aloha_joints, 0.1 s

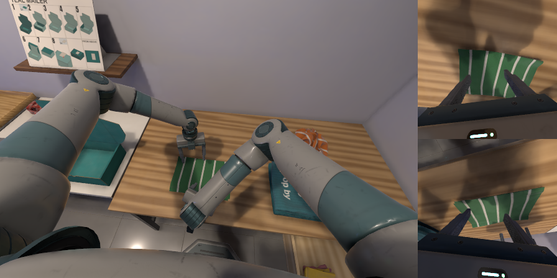R joints 67 -11 -136 108 -150 92 -17, 407 68 881, 59 -4 -80, 29 94 16, 98. L joints 81 24 -124 86 92 -53 78, 565 156 894, -14 -4 -99, 29 -96 0, 98. Torso joints 932. Base. Head 8 52. Camera 131 13 1649, 61 9 -79, 14 -99 0
[1.411, 0.427, -2.172, 1.504, 1.611, -0.924, 1.355, 0.77, 1.174, -0.189, -2.366, 1.878, -2.617, 1.612, -0.305, 0.77, 0.932, 0.000, 0.000, 0.000, 0.141, 0.908]

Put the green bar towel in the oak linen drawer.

[1.381, 0.354, -2.180, 1.446, 1.580, -0.920, 1.271, 0.79, 1.131, -0.231, -2.397, 1.809, -2.665, 1.634, -0.437, 0.79, 0.931, 0.000, 0.000, 0.001, 0.141, 0.908]
